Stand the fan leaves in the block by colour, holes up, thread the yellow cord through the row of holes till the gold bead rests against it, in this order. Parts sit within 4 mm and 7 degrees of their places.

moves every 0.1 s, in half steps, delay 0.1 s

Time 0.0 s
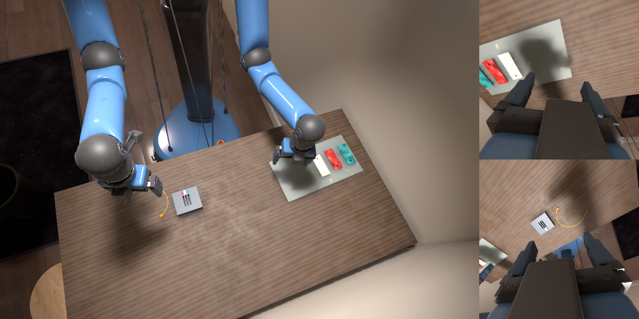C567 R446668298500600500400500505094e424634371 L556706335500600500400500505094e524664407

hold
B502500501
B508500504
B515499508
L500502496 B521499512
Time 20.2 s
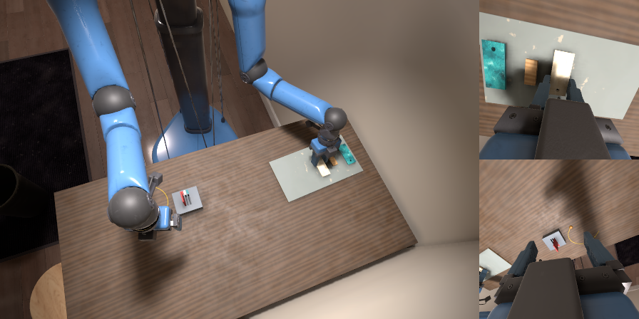C567 R459680278500600500400500497094e430645348 L591731346509597478408500462035e524679409

L486476497501496506500
L469472491505492513500
L442470480510486525500
L412472472515480538500
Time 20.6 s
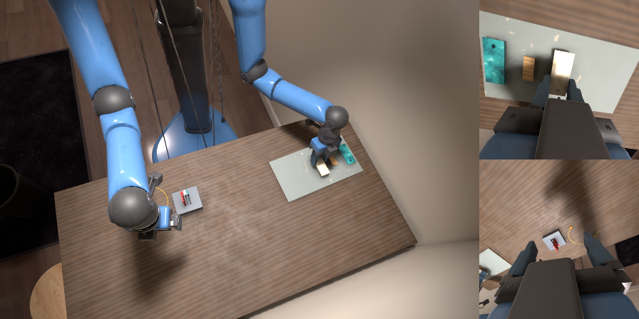C567 R459680278500600500400500497094e430645348 L586726345504598481410495458035e524679407

L391476464516474548500
L381478461515470552500
L379476458513470549500
L377476460509468549500
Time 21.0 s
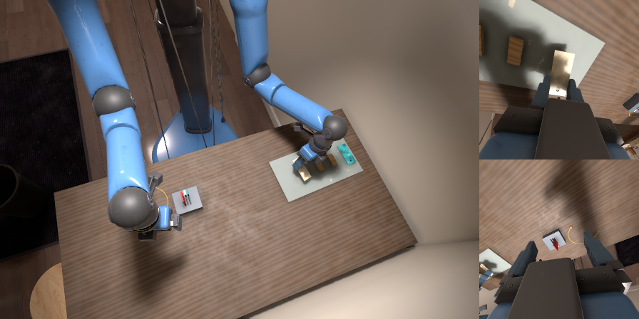C567 R459680277500600500400500497094e430645348 L562721336473596489426473439035e526678402

L379476460509466551500
L383478463511468551500
L383478461517474556500
L379478460525478559500
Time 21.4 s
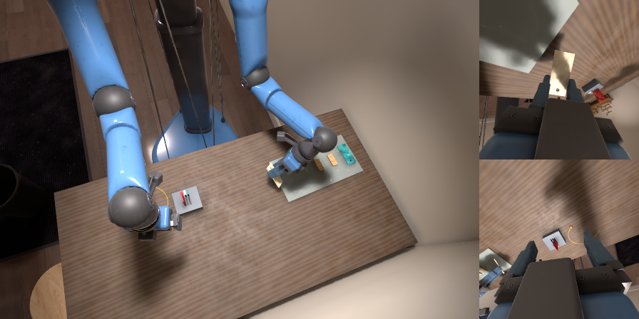C567 R459680278500600500400500497094e430645348 L536716328443581488456457421035e524678400

L379476458525476557500
L381476461519474554500
L387476463517472552500
L389478465516472548500
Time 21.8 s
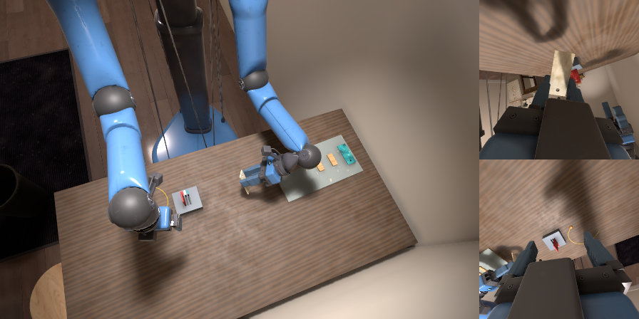C567 R459680277500600500400500497094e430645348 L510711319417554487489461409035e522678399

L391478464516472548500
L391480464516472548500
L395490464516472546500
L407498467514474542500
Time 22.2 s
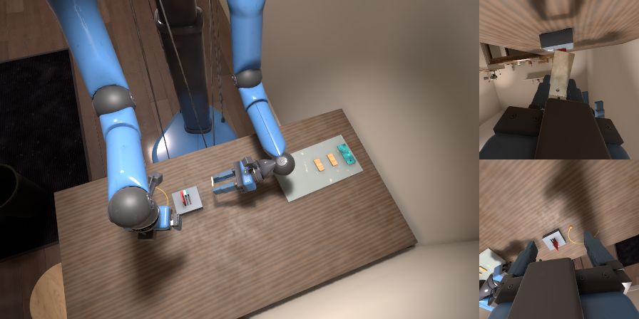C567 R459680278500600500400500497094e430645348 L485707312407525475519474405035e516679402

L430506475511480531500
L453512484506488519500
L473514491503494508500
L486514495
